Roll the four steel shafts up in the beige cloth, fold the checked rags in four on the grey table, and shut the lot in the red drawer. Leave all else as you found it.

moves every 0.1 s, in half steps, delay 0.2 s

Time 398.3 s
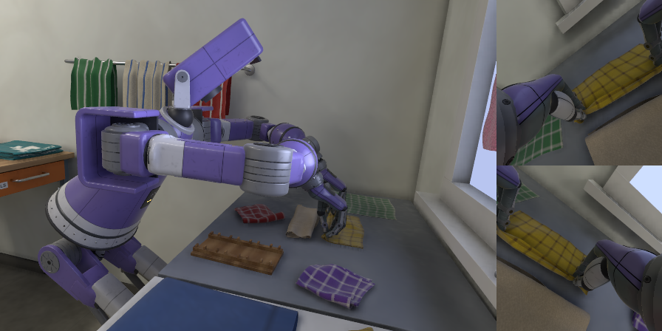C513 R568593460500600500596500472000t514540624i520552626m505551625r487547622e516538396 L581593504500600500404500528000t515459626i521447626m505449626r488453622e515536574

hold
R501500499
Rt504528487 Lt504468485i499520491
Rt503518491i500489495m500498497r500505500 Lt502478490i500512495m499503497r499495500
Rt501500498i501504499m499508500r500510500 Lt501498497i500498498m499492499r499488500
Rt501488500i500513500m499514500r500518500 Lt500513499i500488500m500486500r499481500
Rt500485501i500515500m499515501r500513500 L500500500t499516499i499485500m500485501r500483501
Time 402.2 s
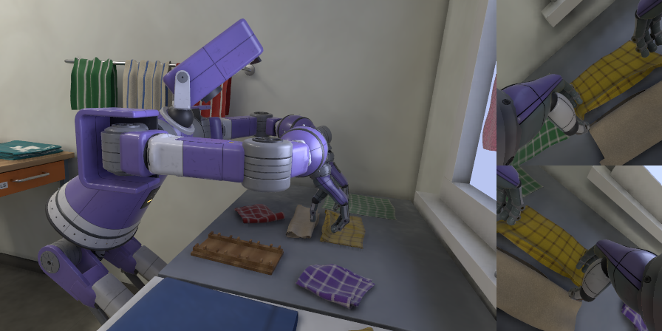C513 R564586459479598506594521473045t515517624i521577626m504577625r487577622e516535395 L578587504480598508409478535042t515482624i521425625m504425625r487425621e520531569

R497478480499500496500 L508484486496528496500
R492480468497500494500 L508488486494532494500
R488478455497500494500 L507490484494534494500
R485478438498500493500 L505492483496534496500
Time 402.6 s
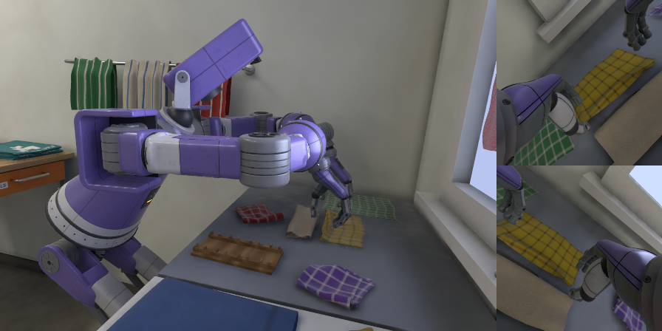C513 R563581455484599505595517472045t515517624i521577626m504577625r487577622e514532391 L580583501485599508417483553042t515482624i521425625m504425625r487425621e520531569

R482480427 L505494480496536496500
R480484425499500496500 L505496480496536496500
R482486430497500494500 L505496483494534497500
R482486432497500494500 L504496482494534497500e510500490
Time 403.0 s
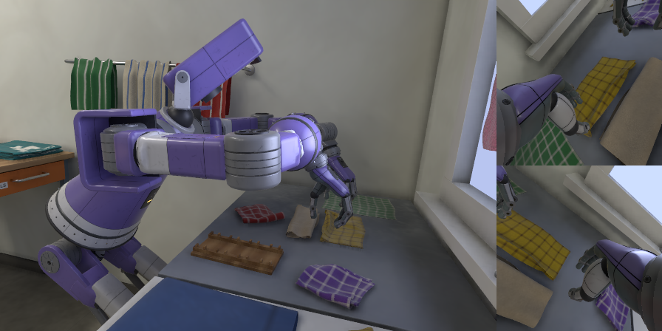C513 R559577441488599504595513472045t515517624i521577626m504577625r487577622e507530378 L581582498491599508432487572042t515482624i521425625m504425625r487425621e521533568

R483486434499500496500 L504498482496534496500e513500487
R483486434499500496500 L504498482496536496500e513504487
R483486431499500496500 L504498482496536499500e512504484
R483484431497500494500 L504498482496534499500
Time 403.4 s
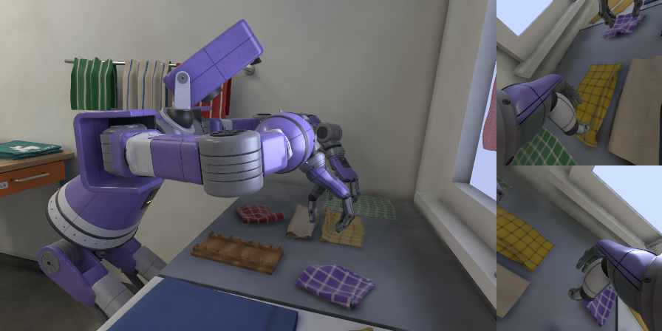C513 R556575427492600503596508472045t515517624i521577626m504577625r487577622e498530367 L582582494495600507452492587042t515482624i521425625m504425625r487425621e524533565

R482486427497500494500 L504500482496534499500
R477492423499500496500 L501506482496536499500
R477490420 L502502480494536497500
R473492418500500497500 L502504480497536497500
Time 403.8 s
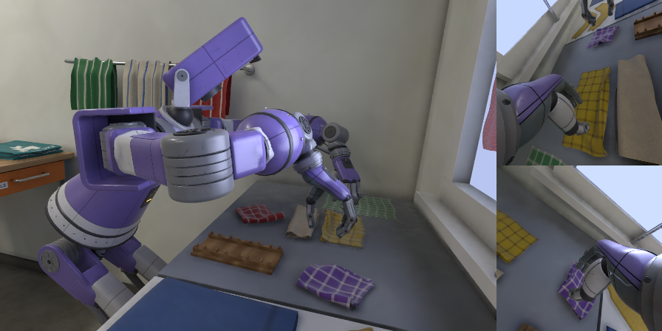C513 R552572412496600501596504472045t515517624i521577626m504577625r487577622e486530357 L583581490497600505475495597042t515482624i521425625m504425625r487425621e527535561

R472496417 L502506480497534497500
R470500416499500499500 L501508482497532500500
R469502414499500499500 L501510482497530500500
R469500417 L500510483497528500500
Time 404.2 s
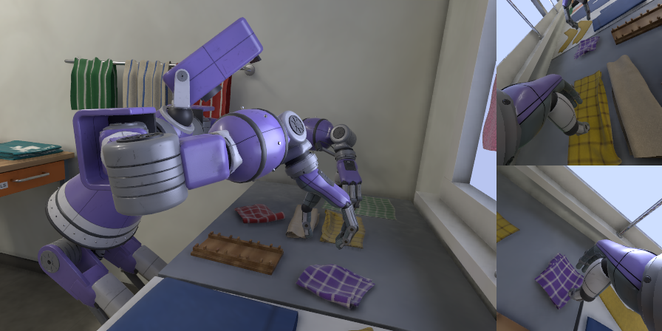C513 R546571395498600501596502472045t515517624i521577626m504577625r487577622e470531348 L584583486500600502500498600042t515482624i521425625m504425625r487425621e531537556

R472500420500502497500 L498510484497526500500
R476500427 L500510486497522500500
R479500438499500499500 L501508487500518500500
R484500451 L501508490500516500500e508498483
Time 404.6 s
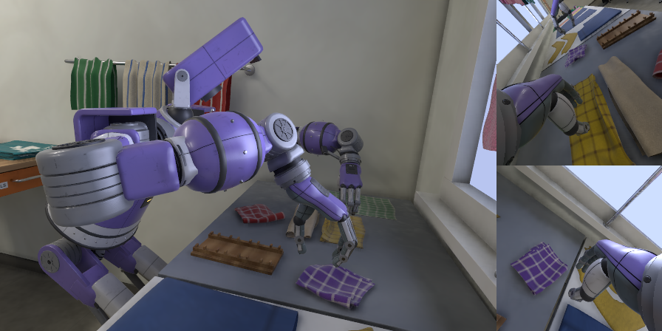C513 R540571379499600501596501472045t515517624i521577626m504577625r487577622e455533344 L583585483500600500518500598042t515482624i521425625m504425625r487425621e534539550

R487500462 L498504493500512500500
R490500473 L500504497500508500500
R493498482 L500500497
L500502497500502500500
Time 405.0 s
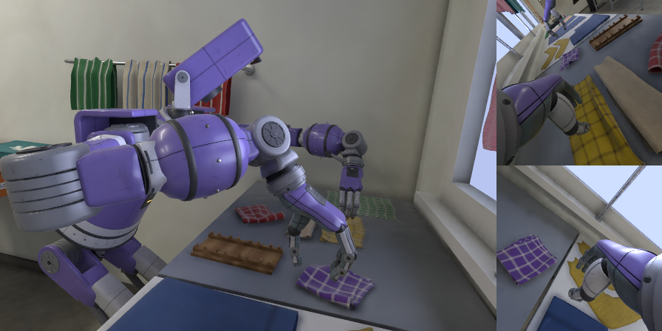C513 R537571371500600500596500472045t515517624i521577626m504577625r487577622e448535343 L583586481500600500527500596042t515482624i521425625m504425625r487425621e535539547

hold
hold
hold
L500502500
L500506500
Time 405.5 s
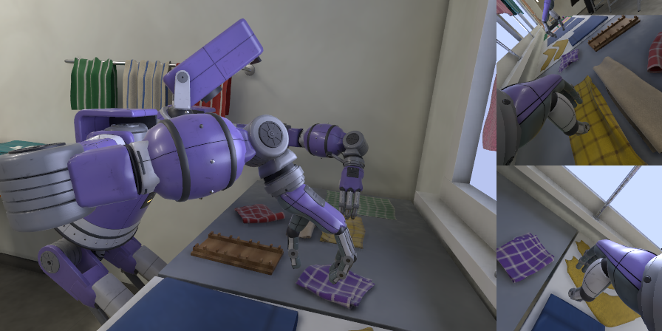C513 R537571370500600500596500472045t515517624i521577626m504577625r487577622e447535343 L583586481500600500528500596042t515482624i521425625m504425625r487425621e535539547

L501512499
L500518497
L500522497
L500524497
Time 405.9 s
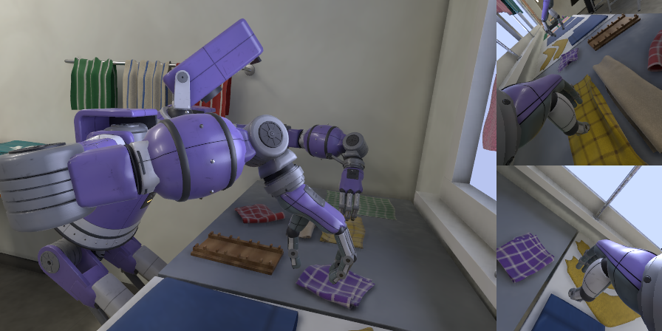C513 R537571370500600500596500472045t515517624i521577626m504577625r487577622e447535343 L584588480500600500528500596042t515482624i521425625m504425625r487425621e536540546

L501522499
L500520500
L500518500
L500516500
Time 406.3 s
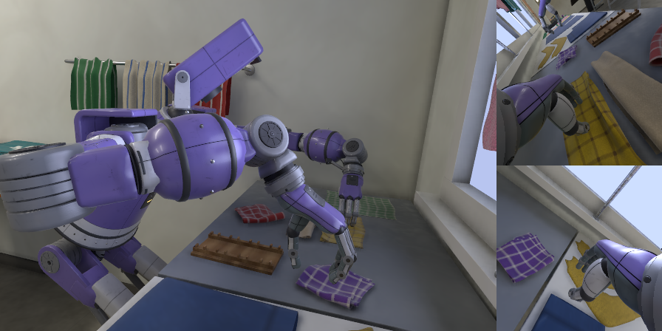C513 R537571370500600500596500472045t515517624i521577626m504577625r487577622e447535343 L584593480500600500528500596042t515482624i521425625m504425625r487425621e536543546

L500512500
L500508500
L500506500
hold
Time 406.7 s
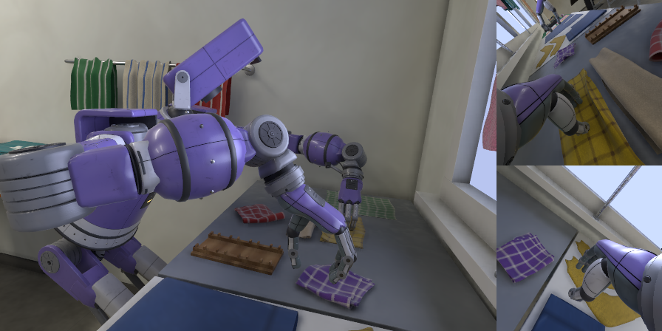C513 R537571370500600500596500472045t515517624i521577626m504577625r487577622e447535343 L584595480500600500528500596042t515482624i521425625m504425625r487425621e535544546

hold
Lt500495500i500504500m500504500r500505500
hold
Lt500495500m500504500
Lt500496500i500504500m500504500r500504500
Lt500496500m500504500r500504500
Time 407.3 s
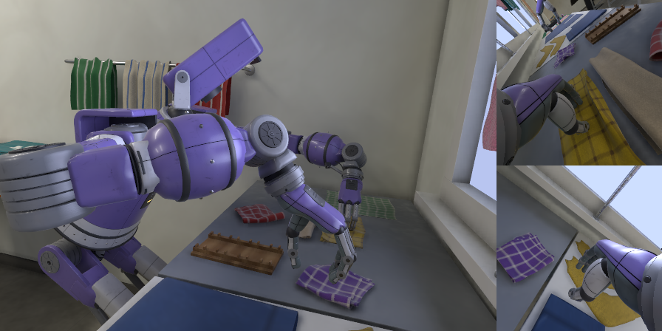C513 R537571370500600500596500472045t515517624i521577626m504577625r487577622e447535343 L584595480500600500528500596035t515479624i521428625m504428625r488429621e535544546

Lt500496500i500504500m500504500r500504500
Lt500496500i500504500m500504500r500504500
Lt500495500m500504500r500504500
Lt500495500i500504500m500504500r500504500
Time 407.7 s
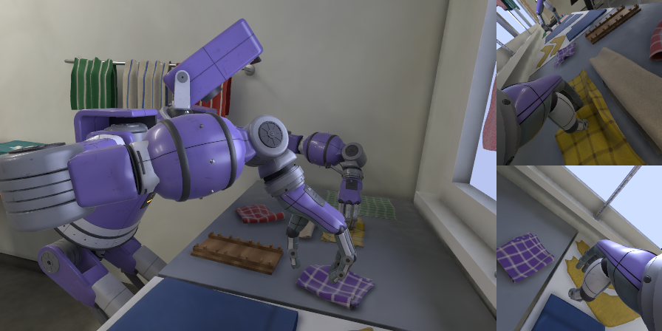C513 R537571370500600500596500472045t515517624i521577626m504577625r487577622e447535343 L584595480500600500528500596028t515475624i521432625m504433625r488433621e535544546

Lt500495500i500504500m500504500r500504500
Lt500495500m500504500r500504500
L500506500t500495500i500504500m500504500r500504500
Lt500495500i500504500m500504500r500504500
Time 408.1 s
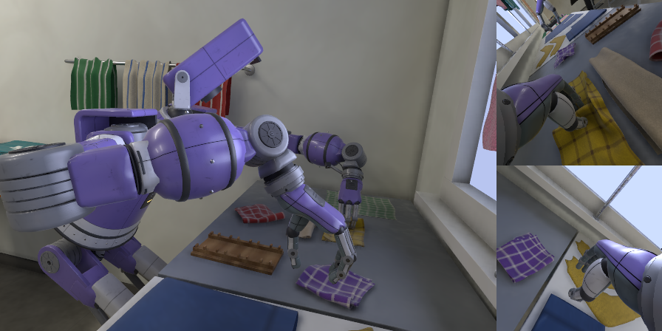C513 R537571370500600500596500472045t515517624i521577626m504577625r487577622e447535343 L584595480500600500528500596018t515470625i521437625m504438625r488438621e535544546

Lt500495499i500504500m500504500r500504500
Lt501494499i500504500m500505500r500505500
Lt501494500i500504500m500505500r500505500
Li500504500m500505500r500505500
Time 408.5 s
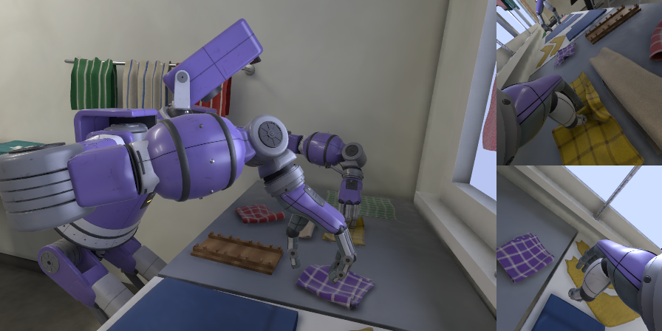C513 R537571370500600500596500472045t515517624i521577626m504577625r487577622e447535343 L584595480500600500528500596009t514466624i521441625m504442625r488443621e536544546

Lt500496500i500505500m500505500r500505500
Lt500494500i500505500m500506500r500505500
Lt500492500i500506500m500506500r500504500
Lt501497499i500506499m500501499
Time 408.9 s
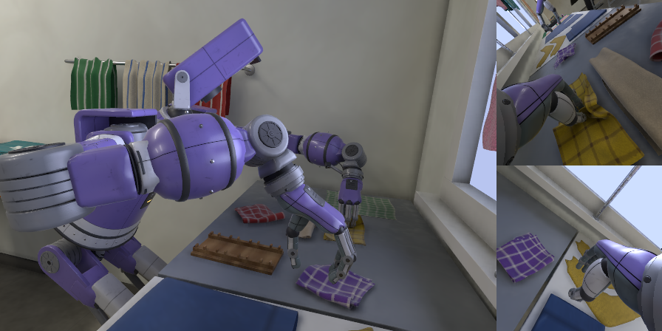C513 R537571370500600500596500472045t515517624i521577626m504577625r487577622e447535343 L584595480500600500528500596003t514463625i521445626m504446626r487450622e536544546

Li500508498
Lt502483495i499509497m500507497
Lt503472490i498514494m501510496
Lt504464485i498518492m501512495
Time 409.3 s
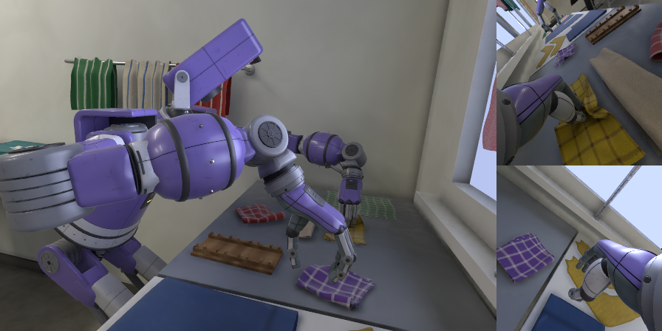C513 R537571370500600500596500472045t515517624i521577626m504577625r487577622e447535343 L584595480500600500528500596001t514464626i521448626m504447626r487453622e536544546

Li499519491
hold
hold
Lt505466484
hold
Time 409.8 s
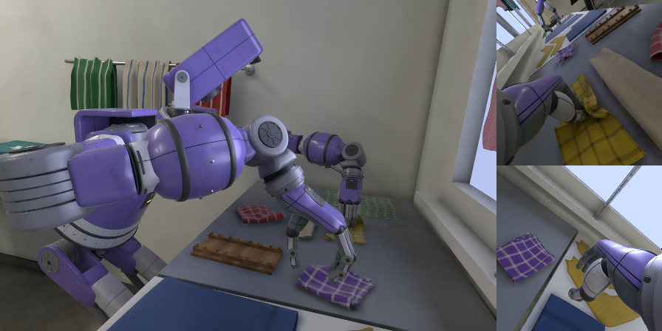C513 R537571370500600500596500472045t515517624i521577626m504577625r487577622e447535343 L584595480500600500528500596000t514461626i520446626m503448627r487453622e535544546

hold
L500504500
L500500500
L501492501
L500482500
L500470500
L500462500e501478501
L500458500e504474499
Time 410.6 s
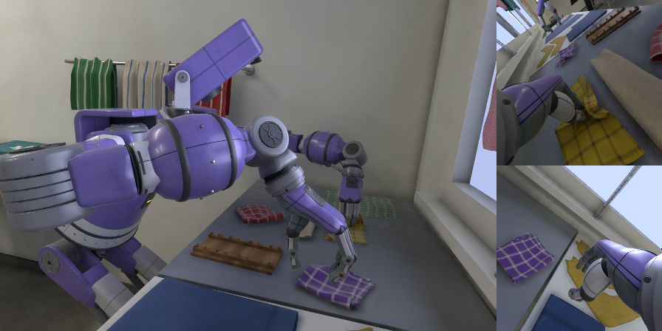C513 R537571370500600500596500472045t515517624i521577626m504577625r487577622e447535343 L584592480500600500528500596000t514461626i520446626m503448627r487453622e536543546

L501452496
L504448493500498500500
L505448489
L511448483500496500500
